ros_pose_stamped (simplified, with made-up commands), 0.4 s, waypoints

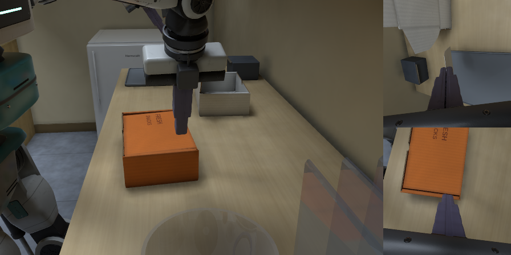R 502 -172 133, -5 34 -94, 99 15 1, 0. L 443 495 207, 54 8 -84, -83 -11 -55, 0. Base. Camera 503 -768 401, 3 91 -41, 100 -3 0
right_pose: {position: {x: 0.5015, y: -0.1716, z: 0.1327}, orientation: {x: -0.640, y: -0.748, z: -0.116, w: 0.129}}
right_gripper: {position: 0.0000}
left_pose: {position: {x: 0.4434, y: 0.4953, z: 0.2073}, orientation: {x: -0.721, y: 0.631, z: -0.186, w: 0.217}}
left_gripper: {position: 0.0000}
base: {forward: 0.0000, left: 0.0000, turn_left: 0.000}

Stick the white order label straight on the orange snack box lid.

right_pose: {position: {x: 0.5015, y: -0.1716, z: 0.1328}, orientation: {x: -0.640, y: -0.749, z: -0.116, w: 0.129}}
left_pose: {position: {x: 0.4419, y: 0.3488, z: 0.2065}, orientation: {x: -0.727, y: 0.632, z: -0.176, w: 0.202}}
